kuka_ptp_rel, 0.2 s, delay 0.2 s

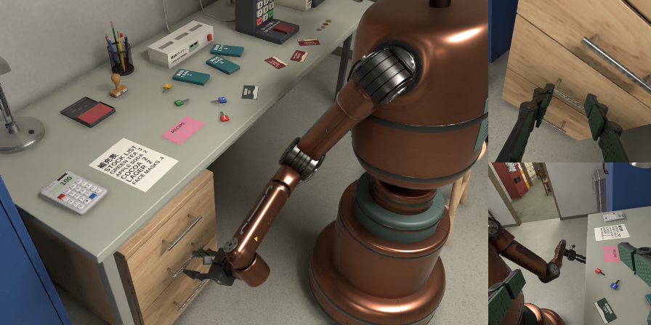R joints 74 46 -21 88 -56 86 -43, 530 -21 1182, -22 88 -42, 97 25 1, 138. L joints 39 0 109 86 27 -89 -81, 443 572 469, 82 -3 -57, 17 -94 29, 52. Torso joints 268. Camera -155 1200 1648, 41 -63 -66, -83 -55 0

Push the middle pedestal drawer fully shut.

L: PTP_REL {A1 -0.67, A2 0.00, A3 0.73, A4 2.12, A5 0.98, A6 -2.69, A7 0.48}
L: GRIP(99.7)
